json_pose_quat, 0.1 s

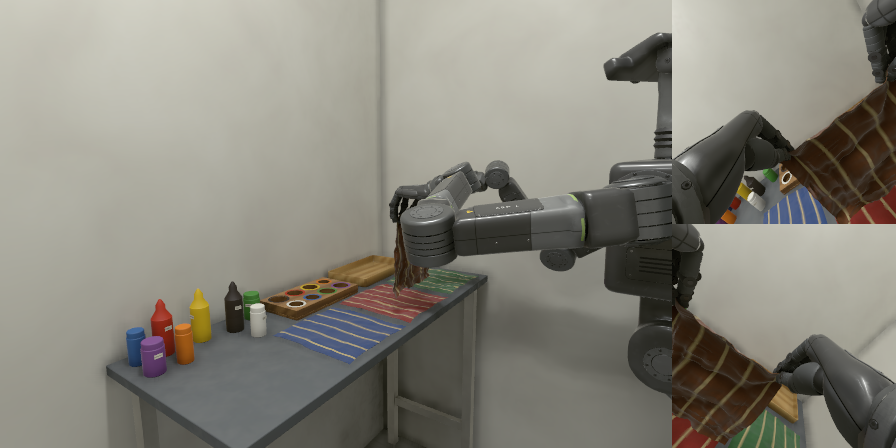R 597 -98 282, 51 14 -85, 82 22 53, 0, tips 15 47 124, 23 52 126, 4 50 127, -12 47 122, -27 49 109. L 573 97 281, 53 -1 -85, -85 2 -53, 0, tips 12 -46 124, 22 -49 125, 7 -53 129, -12 -46 121, -27 -49 110. Base. Camera -100 1028 448, 70 -70 -16, -71 -70 -3
{"right": {"position": [0.597, -0.098, 0.282], "rotation": [0.166, 0.584, 0.764, 0.218], "gripper": 0.000, "thumb": [0.015, 0.047, 0.124], "index": [0.023, 0.052, 0.126], "middle": [0.004, 0.050, 0.127], "ring": [-0.012, 0.047, 0.122], "little": [-0.027, 0.049, 0.109]}, "left": {"position": [0.573, 0.097, 0.281], "rotation": [0.192, -0.673, 0.686, -0.196], "gripper": 0.000, "thumb": [0.012, -0.046, 0.124], "index": [0.022, -0.049, 0.125], "middle": [0.007, -0.053, 0.129], "ring": [-0.012, -0.046, 0.121], "little": [-0.027, -0.049, 0.110]}, "base": [0.000, 0.000, 0.000]}

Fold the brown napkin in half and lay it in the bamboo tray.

{"right": {"thumb": [0.020, 0.079, 0.106], "index": [0.018, 0.031, 0.116], "middle": [0.005, 0.039, 0.120]}, "left": {"position": [0.572, 0.097, 0.281], "rotation": [0.192, -0.674, 0.686, -0.196], "thumb": [0.020, -0.081, 0.106], "index": [0.018, -0.029, 0.116], "middle": [0.005, -0.037, 0.120]}}
